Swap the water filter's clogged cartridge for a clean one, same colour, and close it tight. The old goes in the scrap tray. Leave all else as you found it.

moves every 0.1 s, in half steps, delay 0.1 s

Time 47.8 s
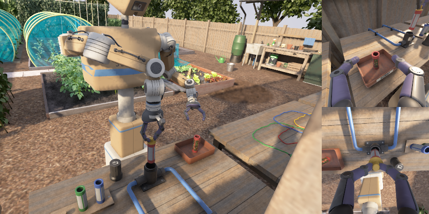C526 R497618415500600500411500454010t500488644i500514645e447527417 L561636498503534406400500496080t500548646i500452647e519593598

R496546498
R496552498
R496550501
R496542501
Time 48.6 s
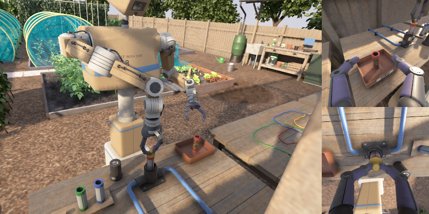C526 R497636415500600500411500454010t500488644i500514645e450539420 L561636498503534406400500496080t500548646i500452647e519593598

R496506501t500511496i500482493
R496502501t500499500i500501500
R496494501t500497500i500503500
R496490501t500496500i500504500
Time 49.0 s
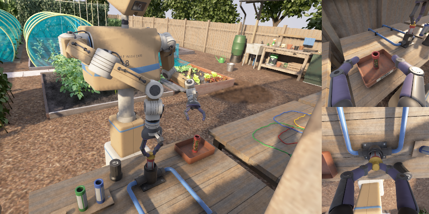C526 R497638415500600500411500454013t500486644i500515646e450540420 L561636498503534406400500496080t500548646i500452647e519593598

R497490500t500490500i500509500
Rt500490501
Rt500493501
Ri500502500
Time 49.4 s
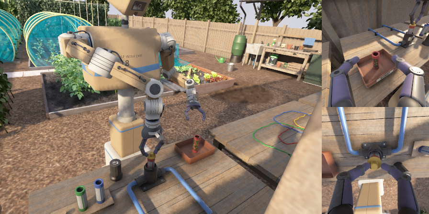C526 R497637415500600500411500454029t500477645i500523646e450540420 L561636498503534406400500496080t500548646i500452647e519593598

hold
R496494501
R496476501
R494456500t500493501i500507501
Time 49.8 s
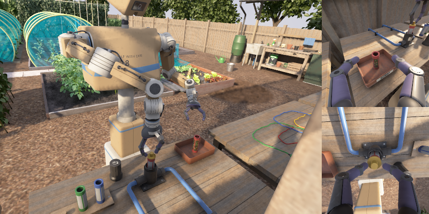C526 R497636415500600500411500454034t500475645i500525646e450539420 L561636498503534406400500496080t500548646i500452647e519593598

R486440502500496500500t500483501i500517501
R466438504500488500500
R430460507500468500500i500511500
R398490510501450501500
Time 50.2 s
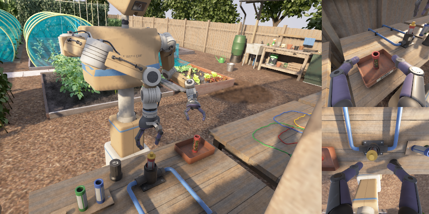C526 R493624415501600499415500448063t500460647i500539647e445531415 L561636498503534406400500496080t500548646i500452647e519593598

R383514513501444501500
R385530511501444501500
R393548512501444501500
R406564511501446501500
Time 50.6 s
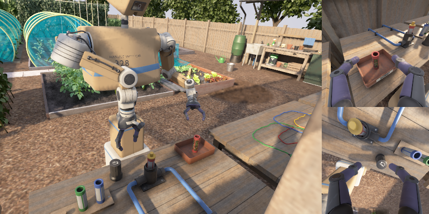C526 R469629418501600499443500418067t500458646i500541647e428528404 L560636498503534406400500497080t500548646i500452647e519593598

R429576509501460501500 L499498501
R456578505500478500500e475564493
R477562502e486560499
R490542501500498500500
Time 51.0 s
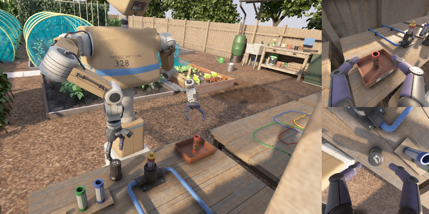C526 R456645419500600500466500406067t500458646i500541647e419538401 L561636498503534406400500496080t500548646i500452647e519593598

R496522501
R497512503
hold
hold
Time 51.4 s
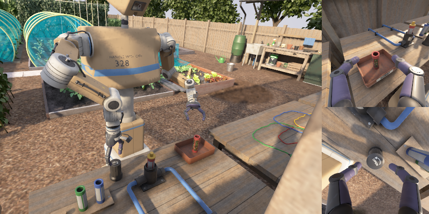C526 R455650419500600500466500406067t500458646i500541647e418544401 L561636498503534406400500496080t500548646i500452647e519593598

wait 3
R500498500
hold
hold
R499498501
hold
R499500501
R496518501
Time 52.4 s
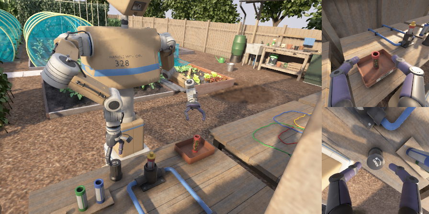C526 R456650419500600500466500406067t500458646i500541647e419544402 L561636498503534406400500496080t500548646i500452647e519593598

R493536501500502500500
R496544501
R496546501t500505500i500495500
R496536501
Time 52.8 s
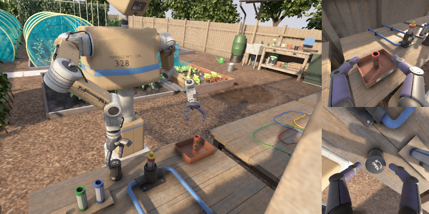C526 R455657419500600500465500406067t500458646i500541647e420549403 L561636498503534406400500496080t500548646i500452647e519593598

R499520501
R499508501t500505500i500495500
Rt500505500i500495500
Rt500505500i500495500
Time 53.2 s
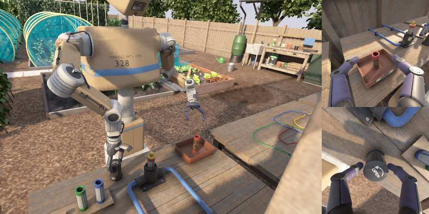C526 R455663419500600500466500406057t500463647i500536647e421553404 L561636498503534406400500496080t500548646i500452647e519593598

Rt500506500i500494500
R497492500t500506500i500498500
R497470500t500517495i500475493
R499440501t500533486i500452477
